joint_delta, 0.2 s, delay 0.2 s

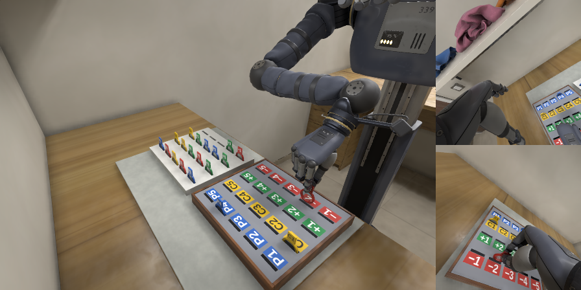R joints 56 12 -81 100 17 -98 89, 511 27 960, 6 -1 -100, 98 -18 6, 0, tips 15 39 125, 16 53 126, 6 45 64, -10 42 57, -22 41 52. L joints 102 25 -66 90 67 -102 58, 580 82 1328, 0 0 -100, -100 0 0, 96, tips 15 12 123, 21 -106 124, 4 -106 125, -13 -107 122, -28 -104 102. Torso joints 800. Base. Camera 917 211 1325, -52 -67 -53, -78 63 -3

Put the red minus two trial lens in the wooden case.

R492500495496490508504500t501508498i501492497m500500500r500499500l500500500 B500500500
